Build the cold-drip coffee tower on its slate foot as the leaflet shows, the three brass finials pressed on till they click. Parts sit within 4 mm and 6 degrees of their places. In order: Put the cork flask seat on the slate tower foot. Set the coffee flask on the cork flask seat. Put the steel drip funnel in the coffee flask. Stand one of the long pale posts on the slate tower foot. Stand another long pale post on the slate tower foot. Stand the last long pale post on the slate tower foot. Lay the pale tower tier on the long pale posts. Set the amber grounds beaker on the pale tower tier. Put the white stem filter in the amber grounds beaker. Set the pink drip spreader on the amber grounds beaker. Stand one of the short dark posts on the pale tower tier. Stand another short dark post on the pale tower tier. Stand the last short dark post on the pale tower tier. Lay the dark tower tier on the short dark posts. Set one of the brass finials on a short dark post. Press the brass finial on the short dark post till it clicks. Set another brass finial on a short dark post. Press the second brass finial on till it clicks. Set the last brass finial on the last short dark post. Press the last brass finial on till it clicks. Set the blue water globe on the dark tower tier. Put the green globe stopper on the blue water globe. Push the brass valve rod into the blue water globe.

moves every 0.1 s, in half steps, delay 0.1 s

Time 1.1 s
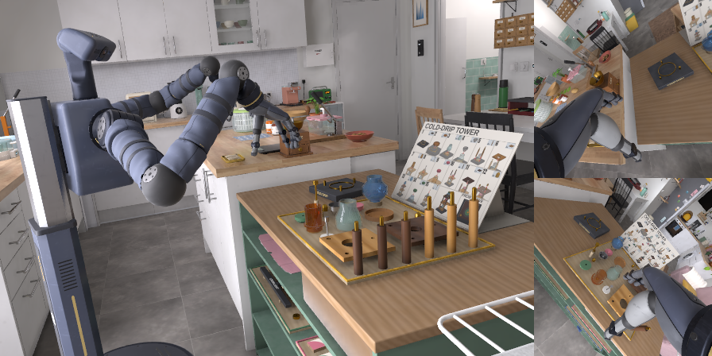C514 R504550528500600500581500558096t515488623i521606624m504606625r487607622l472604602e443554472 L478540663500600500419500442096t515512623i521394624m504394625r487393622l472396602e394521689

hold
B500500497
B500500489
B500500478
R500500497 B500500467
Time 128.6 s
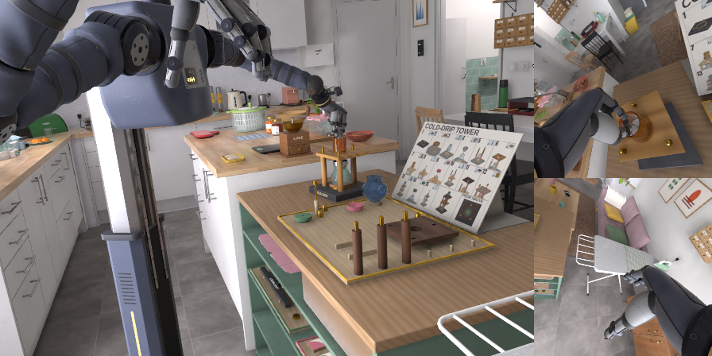C514 R488500378500600500597500474096t515488623i521606624m504606625r487607622l472604602e407505390 L570566660500600500421501438003t516467624i516443625m506454563r490457556l478458551e478482654

L499510498
L500504500
hold
hold
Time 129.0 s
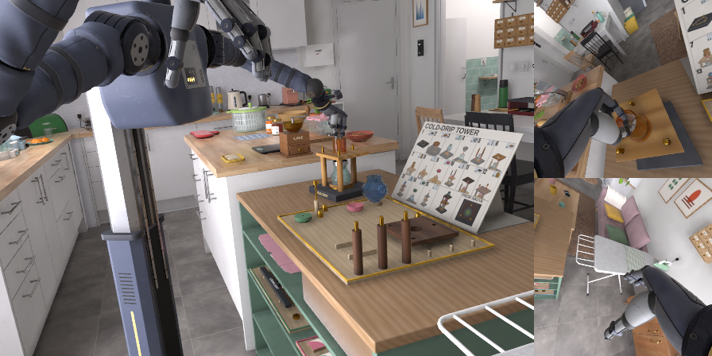C514 R488500378500600500597500474096t515488623i521606624m504606625r487607622l472604602e407505390 L570568660500600500421500438003t516467624i516443625m506454563r490457556l478458551e479482654

hold
L500498500t501495499i500505499
Lt499500500i500501500
L500496500t500502500i500499500
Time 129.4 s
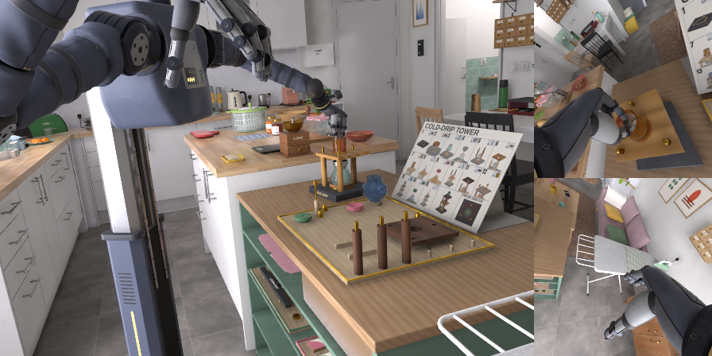C514 R488500378500600500597500474096t515488623i521606624m504606625r487607622l472604602e407505390 L570568660500600500421501438004t516467624i516443626m506454563r490457556l478458551e479482654

L500496500t500503500i500498500
L500496500
L500496500
L500490500
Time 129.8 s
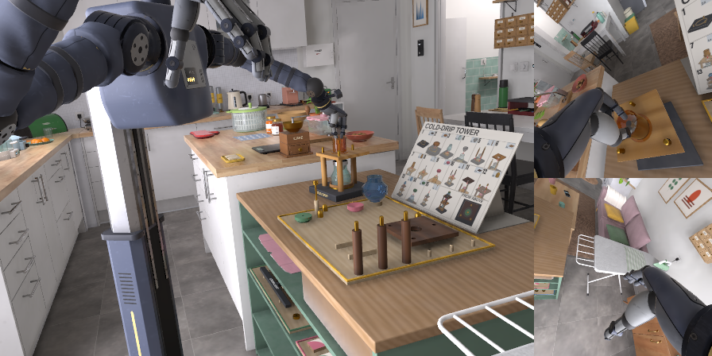C514 R488500378500600500597500474096t515488623i521606624m504606625r487607622l472604602e407505390 L570567660500600500421501438008t515470624i516441626m506454563r490457556l478458551e479482654

L500484500t500499500i500497500m500500502r500501502l500501501
L500472500m500503504r500501504l500500503
L499464498m500503506l500501503
L499468498m500500505r500501506l501502506
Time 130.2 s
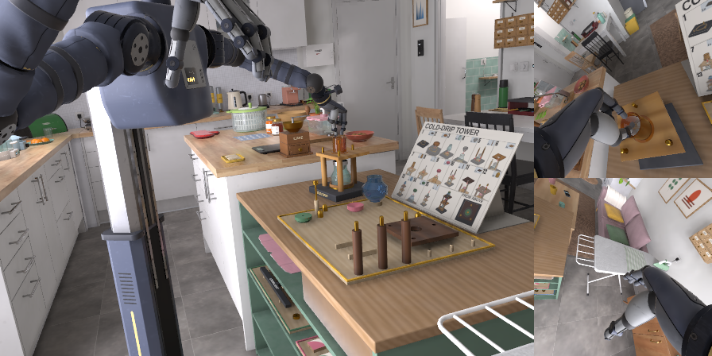C514 R488500378500600500597500474096t515488623i521606624m504606625r487607622l472604602e407505390 L570562660501600500422501438008t515470624i516438626m507456566r490458559l478459553e477482654

L498478501m500500504r500501505
L500490500r500501505l500500503
Lm500500502r500500502l500500502
Li499500499m500500502r500500502
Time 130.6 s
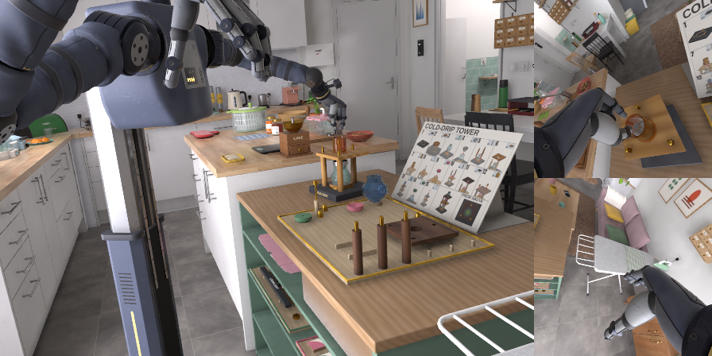C514 R488500378500600500597500474096t515488623i521606624m504606625r487607622l472604602e407505390 L570559660500600500422501438007t515470624i516438626m507457570r490460565l478460558e475481654

Lm500500502r500500501
L500498500i499499500m500500502
Lt499504501i500493502m499500505
Lt499517503i502479503m499499520
Lt500531501i505469501m498473544
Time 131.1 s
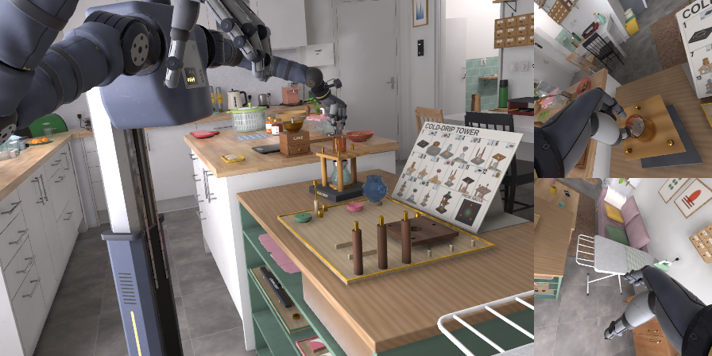C514 R488500378500600500597500474096t515488623i521606624m504606625r487607622l472604602e407505390 L570558660500600500421501438009t515470624i515436626m506457574r490460566l478461559e475481654

Lt500536498i504470498m499448546
Lt501527496i506477496m501440529
Li505487497m502466508
Lm501483500
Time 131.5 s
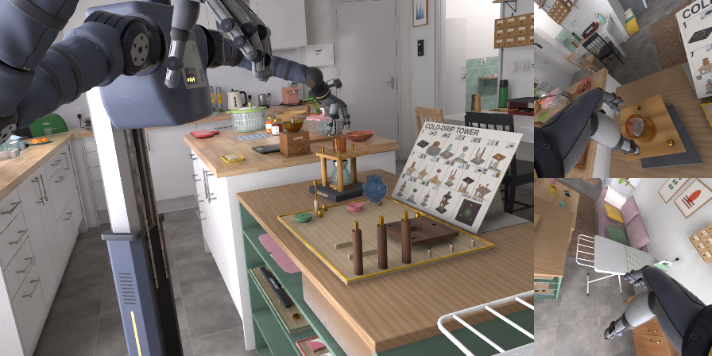C514 R488500378500600500597500474096t515488623i521606624m504606625r487607622l472604602e407505390 L570558660500600500421501438087t515507624i520400626m505411626r490460566l478461559e475481654

hold
hold
Lt500498501i500501501m500500499
L500490497t499486501i500509501m500509499
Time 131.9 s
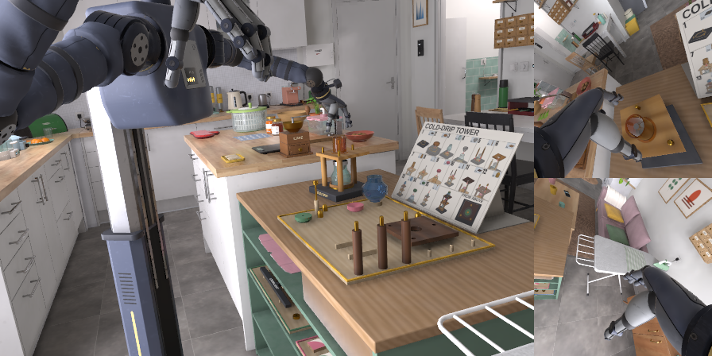C514 R488500378500600500597500474096t515488623i521606624m504606625r487607622l472604602e407505390 L570558660500600500421501438096t515512623i524394624m506394626r490460566l478461559e475481654

L499482490t499484501i500512501m500512500
L499488467499496498500i500514500m500513500
L499504443500490500500t500494500i500505500m500506500
L501526423500484500500i500505500m500505500
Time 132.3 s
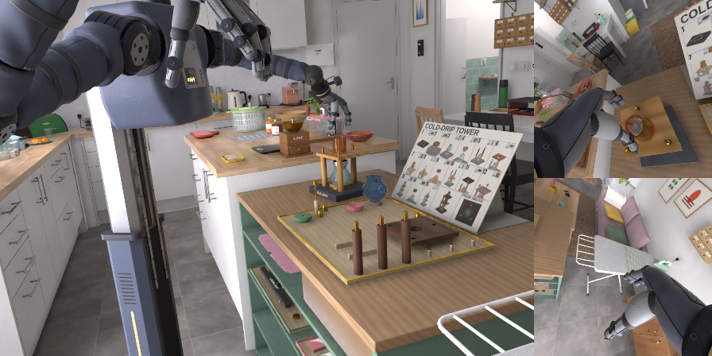C514 R488500378500600500597500474096t515488623i521606624m504606625r487607622l472604602e407505390 L570556657501600500422501437077t514498626i524407625m506406625r490460566l478461559e475481654

L502546415500476500500t500502498i500502500m500501500
L502558415500468500500t500497501i500507500m500508500r500500499
L501560418500466500500t500498500i500501500m500502500r500501500
L500560422500464500500t501491500i500504500m500503500r500500499
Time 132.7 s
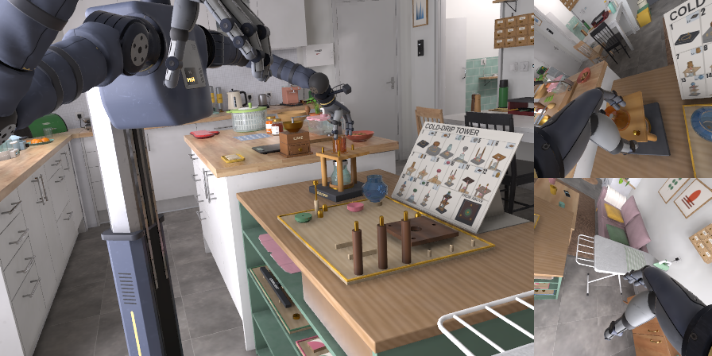C514 R488500378500600500597500474096t515488623i521606624m504606625r487607622l472604602e407505390 L570564639501600500434501425070t515496625i524412625m506411625r490460566l478461559e486483652

L499560425500464500500t500500499i500498500m500498500r500500501e593516455
L499560428498464501500e594514447
L502556431498464501500e584526442
L500560429501462502500t500502500e578536437
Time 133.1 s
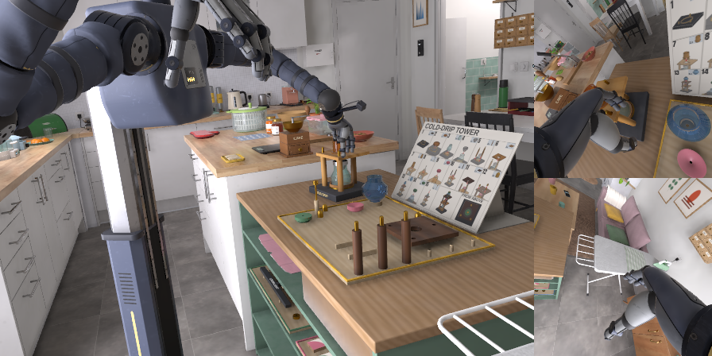C514 R488500378500600500597500474096t515488623i521606624m504606625r487607622l472604602e407505390 L570578623501600500457501410065t515493624i524413625m506412625r490460566l478461559e506486642

L499568428500464500500e576542428
L501570426500466500500
L500570429498470501500
L499566440498478501500
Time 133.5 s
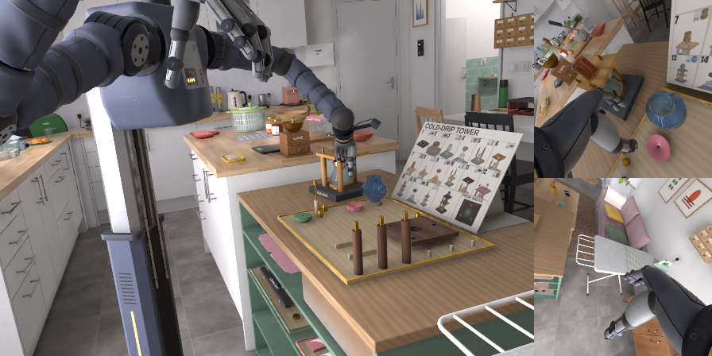C514 R488500378500600500597500474096t515488623i521606624m504606625r487607622l472604602e407505390 L571592607501600501483501402068t515495624i524412625m506412625r490460567l478461559e522495628

L499558456500484500500
L498544476
L498528488
L500514497
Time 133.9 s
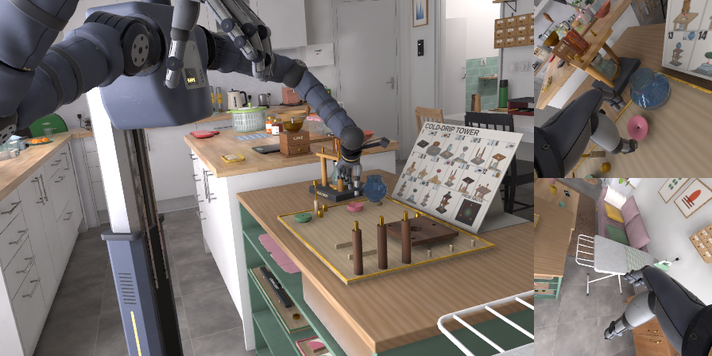C514 R488500378500600500597500474096t515488623i521606624m504606625r487607622l472604602e407505390 L570605597500600501495501400068t515495624i524412625m506412625r490460567l478461559e528505616

L500504500
hold
hold
L500500500500498500500
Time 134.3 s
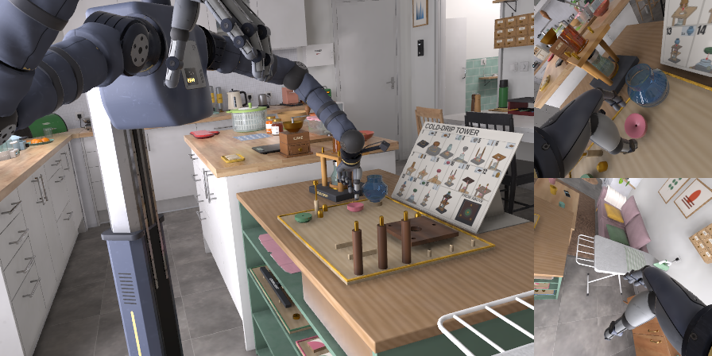C514 R488500378500600500597500474096t515488623i521606624m504606625r487607622l472604602e407505390 L570607596500600501495501400068t515495624i524412625m506412625r490460567l478461559e528506615

L500500500
hold
hold
L500504500
L501512502
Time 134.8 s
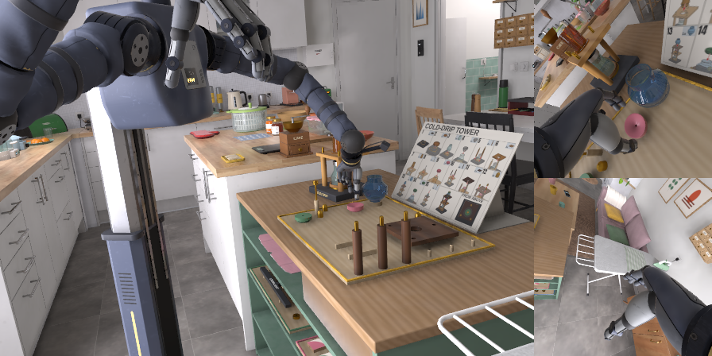C514 R488500378500600500597500474096t515488623i521606624m504606625r487607622l472604602e407505390 L570607596500600501496501400068t515495624i524412625m506412625r490460567l478461559e528506615

L500524503
L498532501500502500500e503514485
L499536498e503516482
L500534500e501518483
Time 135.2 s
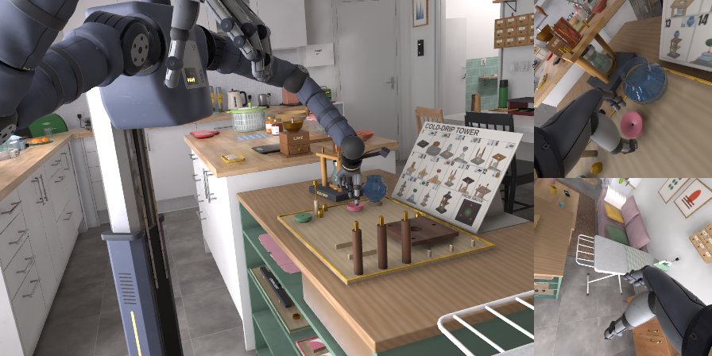C514 R488499378500600500597500474096t515488623i521606624m504606625r487607622l472604602e407505390 L570612597500600501495501400068t515495624i524412625m506412625r490460567l478461559e529509613

L500528500
L498518501
hold
hold
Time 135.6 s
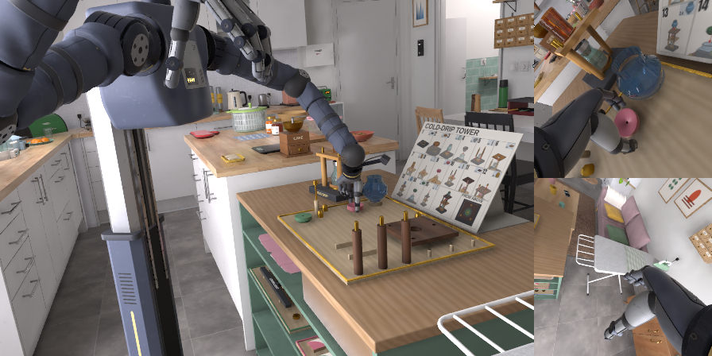C514 R488500378500600500597500474096t515488623i521606624m504606625r487607622l472604602e407505390 L570617597500600501495501400068t515495624i524412625m506412625r490460567l478461559e529512610

hold
Lt500494500i500505500m500505500
hold
Li500505500m500505500
Lt500495500i500505500m500505500
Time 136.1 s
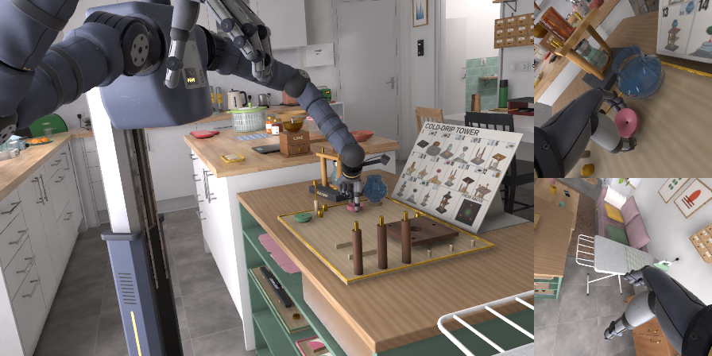C514 R488500378500600500597500474096t515488623i521606624m504606625r487607622l472604602e407505390 L570617597500600501495501400059t515490624i524416625m506416625r490460567l478461559e529512609

Lt500496500i500505500m500505500
Lt500496500i500505500m500505500
Lt500501500i500505500m501505500
Lt500498500i500501500m501500500r500500499
Lt500492500i500502500m500501500r500500498l501500499
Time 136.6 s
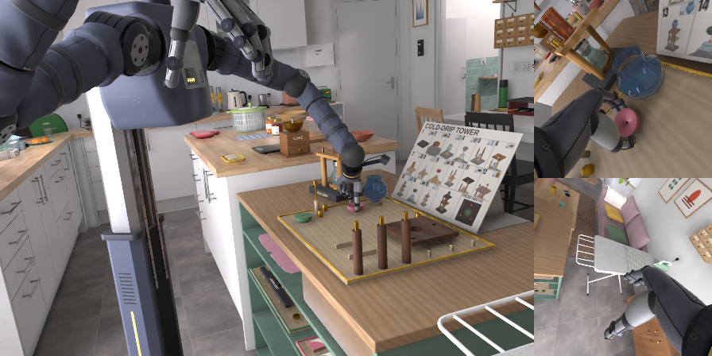C514 R488500378500600500597500474096t515488623i521606624m504606625r487607622l472604602e407505390 L570617597500600501495501400051t515488624i524422625m506421625r490460567l478461559e529512610

Lt501487499i499503500m500502499r500500497l501500497
L500494500t501487499m500504499r500500497
L500484500t501488498i499507499m500507498r500500497l501500497
L501464502m500507499r500500497
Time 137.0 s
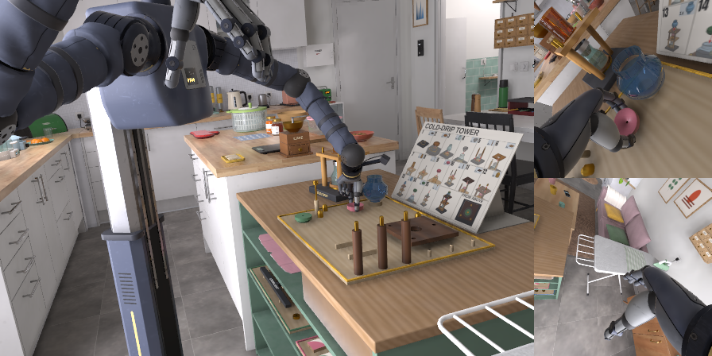C514 R488500378500600500597500474096t515488623i521606624m504606625r487607622l472604602e407505390 L570617597500600501495501400050t515485624i524421626m506421625r490460564l479461557e529512610

L501442502r500500497l501499498
L501422507r500500497l500500498
L500406516e489438549
L501398526498508501500r500499497l500500498
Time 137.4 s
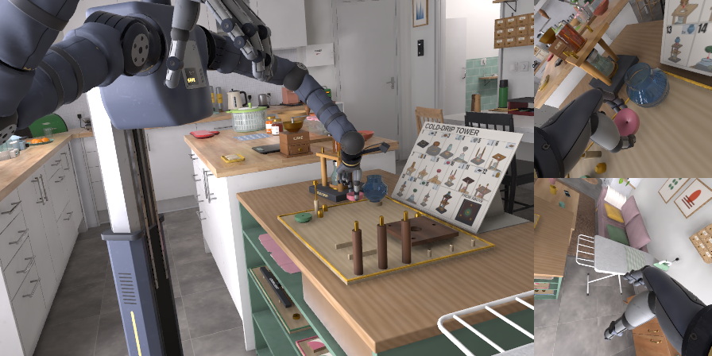C514 R488500378500600500597500474096t515488623i521606624m504606625r487607622l472604602e407505390 L571605597500600501495501400049t515486624i524422625m506422625r490460560l479460554e528505616

L498398535498518501500
L499404548500526500500
L501412560500532500500t501488499r500499499l500499499
L500424568500534500500
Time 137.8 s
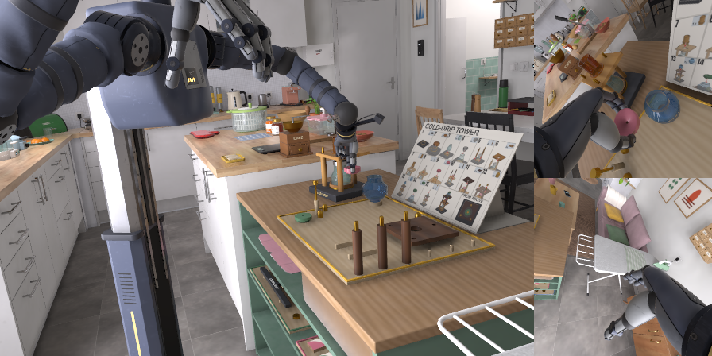C514 R488500378500600500597500474096t515488623i521606624m504606625r487607622l472604602e407505390 L570583605500600500483500401049t515486624i524422625m506422625r490459558l479460552e521492630

L501436572500536500500
L501448575500538500500r499499499l500499499
L500456581500538500500
L498462585500536500500
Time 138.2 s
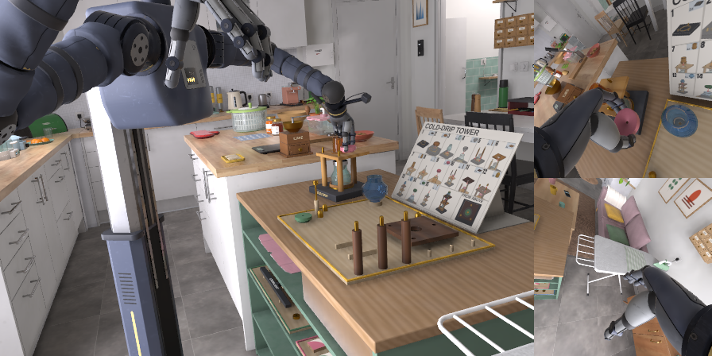C514 R488500378500600500597500474096t515488623i521606624m504606625r487607622l472604602e407505390 L570569620500600500457500410049t515486624i524422625m506422625r490458557l478459551e504485644

L500464589500536500500
L501468594500536500500
L500472599500534500500
L502478595502530499500
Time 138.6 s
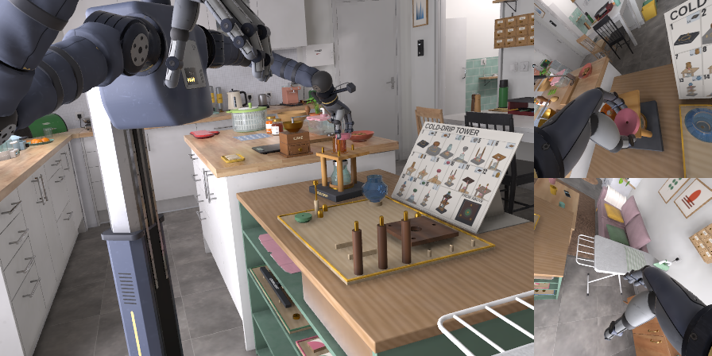C514 R488500378500600500597500474096t515488623i521606624m504606625r487607622l472604602e407505390 L570561640499600499434499425049t515486624i524422625m506422625r490458556l478458551e485482652

L500490584502522499500e458502506
L499502561500512500500e477506501
L500512534500506500500
L500514516
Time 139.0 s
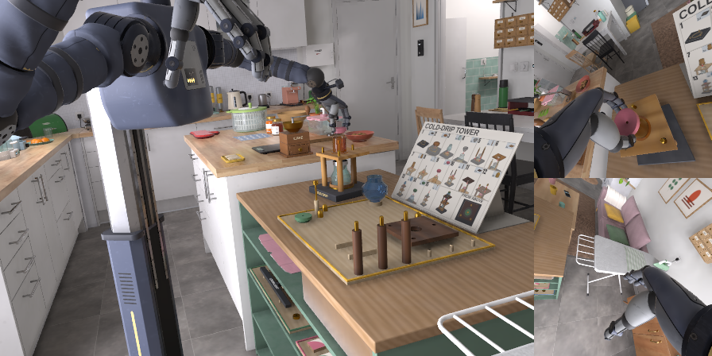C514 R488499378500600500597500474096t515488623i521606624m504606625r487607622l472604602e407505389 L570559657499600500422499437049t515486624i524422625m506422625r490458556l478458551e476483654

hold
hold
L499500498
hold
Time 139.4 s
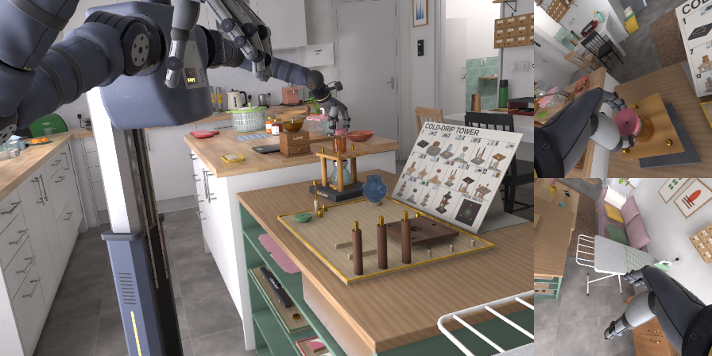C514 R488500378500600500597500474096t515488623i521606624m504606625r487607622l472604602e407505390 L570561659499600500422499438049t515486624i524422625m506422625r490458556l478458551e476482654

hold
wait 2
L499504498502500499500
L497512500502500496500
L497516500
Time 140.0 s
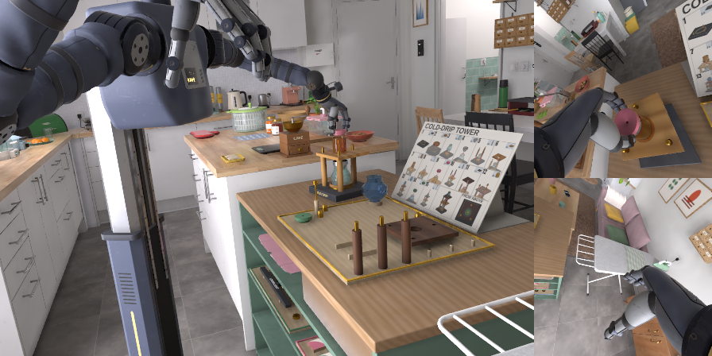C514 R488500378500600500597500474096t515488623i521606624m504606625r487607622l472604602e407505390 L570561659500600500422500438049t515486624i524422625m506422625r490458556l478458551e476482654

L500516500
L500512500
L500508500
L500504500
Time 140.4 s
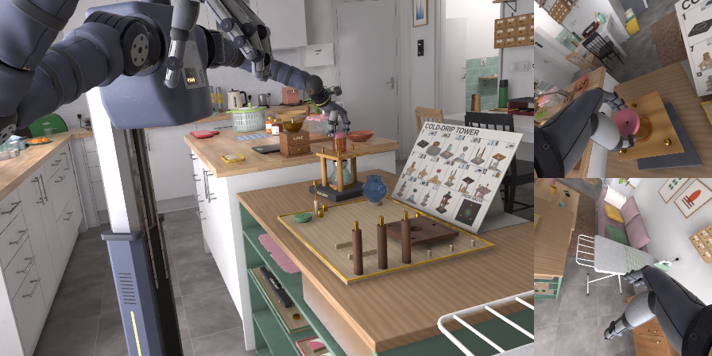C514 R488500378500600500597500474096t515488623i521606624m504606625r487607622l472604602e407505390 L570565659501600501422501438049t515486624i524422625m506422625r490458556l478458551e477482654

hold
hold
Lt500494500i500503500m500503500
L500498500t500501500i500501500m500501500
Lt500501500i500498500m500499500
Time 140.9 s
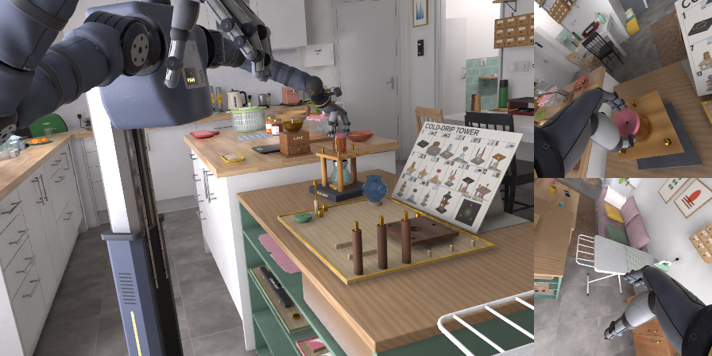C514 R488500378500600500597500474096t515488623i521606624m504606625r487607622l472604602e407505390 L570565659501600501422501438050t515486624i524422625m506421626r490458556l478458551e477482654

L500496500t500502500i500497500m500497500
Lt500503500i500496500m500496500
L500494500t500506500i500494500m500494500r500501502l500501501
L500486500t500504500m500495500r501503503l501503503
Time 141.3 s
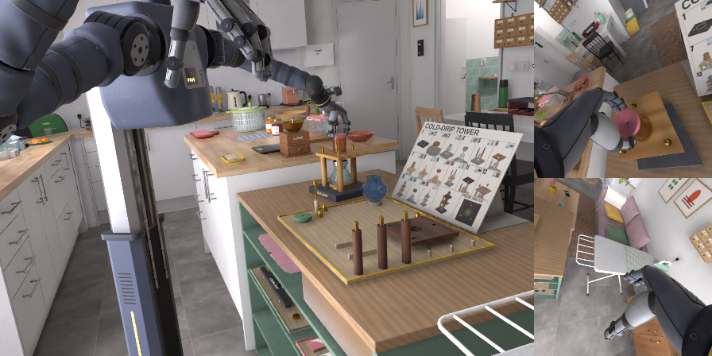C514 R488500378500600500597500474096t515488623i521606624m504606625r487607622l472604602e407505390 L570565659501600501422501438057t515490624i524418625m506418626r490458556l478458551e477482654

L499476496r500501506l500501504
L499468480r500500504l500501503
L498464457500502500500r500501503l500499504
L498470429500506500500r500500502l501501504
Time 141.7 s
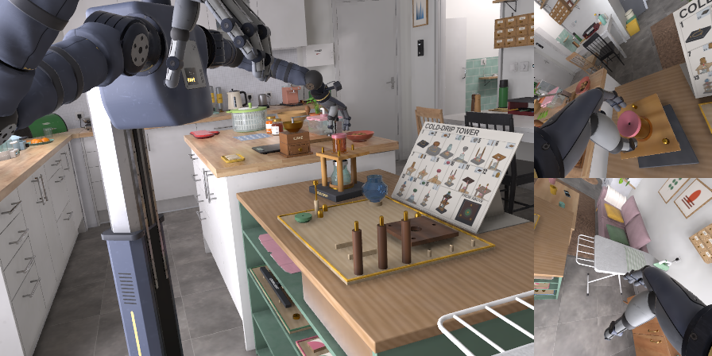C514 R488500378500600500597500474096t515488623i521606624m504606625r487607622l472604602e407505390 L570559657501600501422502438064t515493624i524414625m506414626r490460562l478460555e475482654

L497482406501510502500r500500502l501501504
L496494396501514502500r500500502
L498500395498516501500r500500502
L496504396498516501500r500500502
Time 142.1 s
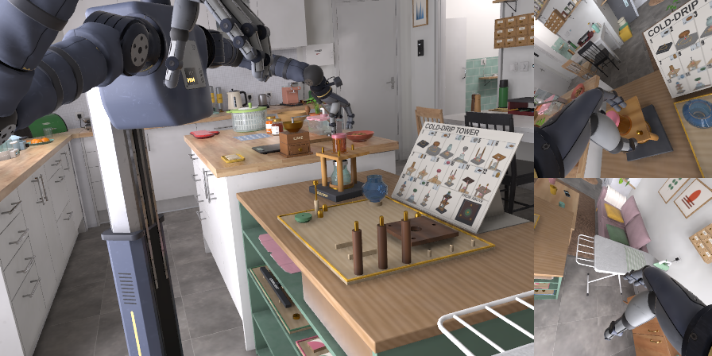C514 R488500378500600500597500474096t515488623i521606624m504606625r487607622l472604602e407505390 L569556636501600501417502445064t515493624i524414625m506414626r490460564l479461559e477482654

L495506395500518500500
L495508395500520500500
L495510395498520501500
L495512395498522501500
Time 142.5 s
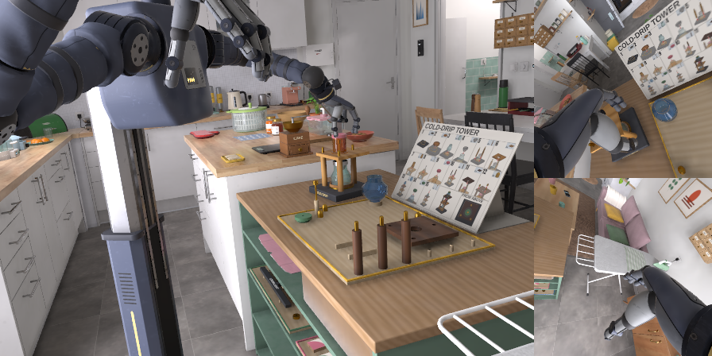C514 R488500378500600500597500474096t515488623i521606624m504606625r487607622l472604602e407505390 L568557613501600501410502457064t515493624i524414625m506414626r490460566l479461560e485482652

L498512395500524500500e562504477
L496512396500524500500e568500472
L496512396498524501500
L496512396498524501500
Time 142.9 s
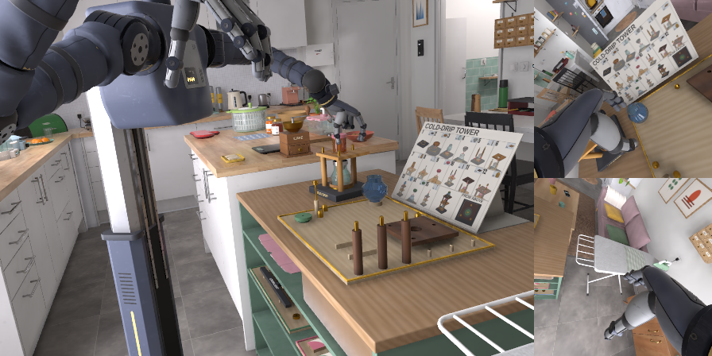C514 R488500378500600500597500474096t515488623i521606624m504606625r487607622l472604602e407505390 L568560590501600501404501473064t515493624i524414625m506414626r490460566l479461560e498483647

L495514395500524500500
L495516395500524500500
L496516396500524500500e569506445
L496514396500526500500
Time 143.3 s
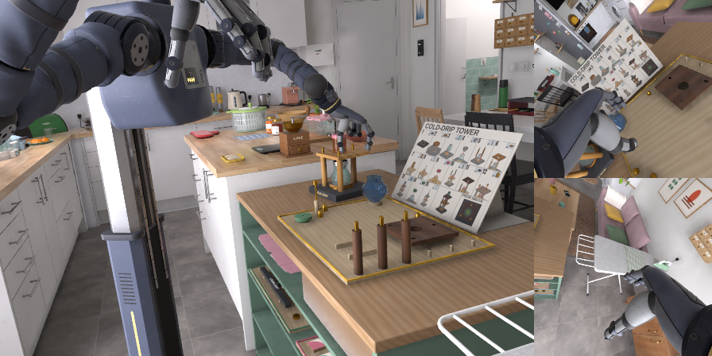C514 R488500378500600500597500474096t515488623i521606624m504606625r487607622l472604602e407505390 L567563567501600501400501491064t515493624i524414625m506414626r490460566l479461560e513485637

L496514396500526500500
L494516397498524501500
L494514397498522501500e553514426
L496514396500522500500e552508419
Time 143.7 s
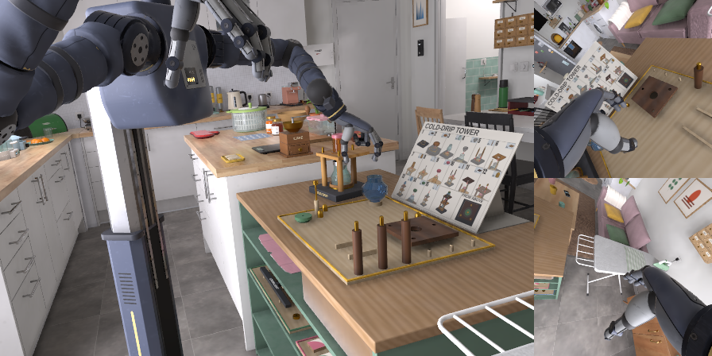C514 R488500378500600500597500474096t515488623i521606624m504606625r487607622l472604602e407505390 L566566545500600501400500509064t515493624i524414625m506414626r490460566l479461560e527488623

L496516396500522500500
L495518395500522500500
L494520397500520500500e533520418
L494520397497518500500e527518414
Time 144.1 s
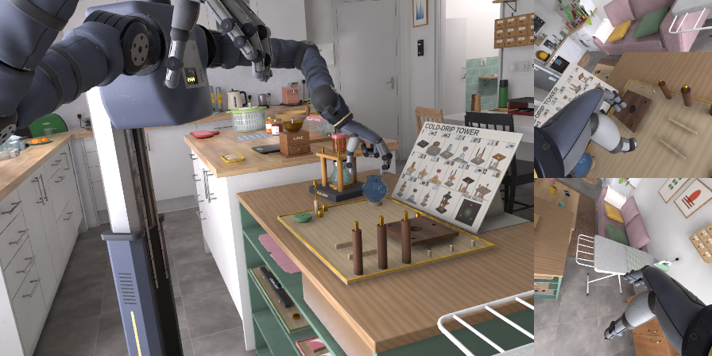C514 R488500378500600500597500474096t515488623i521606624m504606625r487607622l472604602e407505390 L565570522500600501403500526064t515493624i524414625m506414626r490460566l479461560e537491606

L494520397497518500500e521518414
L496522399500516500500e516520411
L497526403500514500500e509524414
L497526416499512498500e502526425
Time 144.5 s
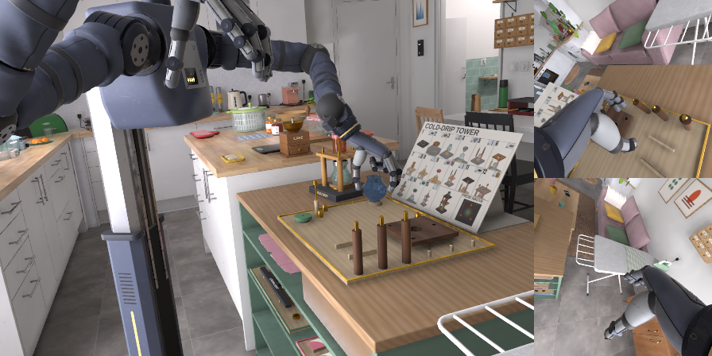C514 R488500378500600500597500474096t515488623i521606624m504606625r487607622l472604602e407505390 L564575499500600501407499538064t515493624i524414625m506414626r490460566l479461560e542495586

L497526434499508498500e498524439
L498524460499504498500e496520459
L498520479e496514477
L498512491
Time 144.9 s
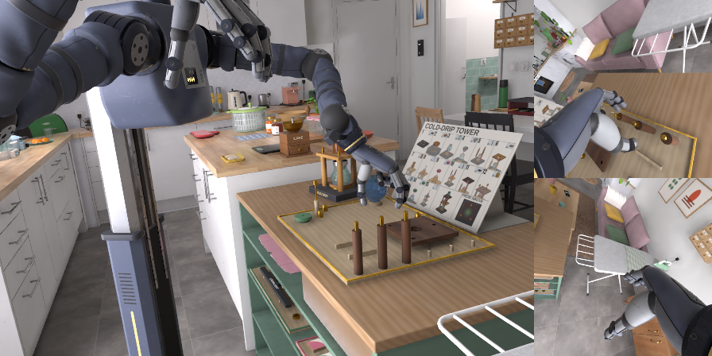C514 R488500378500600500597500474096t515488623i521606624m504606625r487607622l472604602e407505390 L564581487500600501409500542064t515493624i524414625m506414626r490460566l479461560e542500572

hold
hold
hold
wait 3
L500508503t500492500i500508500m500509500
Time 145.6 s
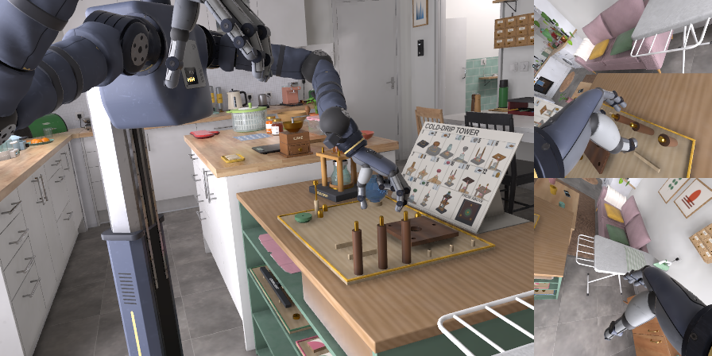C514 R488500378500600500597500474096t515488623i521606624m504606625r487607622l472604602e407505390 L564582486500600500409500542064t515493624i524414625m506414626r490460566l479461560e542501571

L500518503t500488500i500512500m500512500
L500532503500502500500t500489500i500511500m500511500
L501544502t500496499i500502499m500502499
L500552500t501485497i499507499m500507498r500499498l500499498
